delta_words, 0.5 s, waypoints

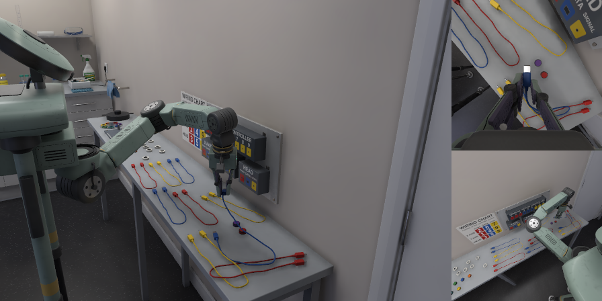R -2 521 1073, 2 99 17, 99 -1 -10, 14. Base. Camera 678, 0 34 94, 100 -1 0

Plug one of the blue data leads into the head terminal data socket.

R left 30 up 10 away 37 tipaway 3 cw 40 tipright 1 close 14 B500500500
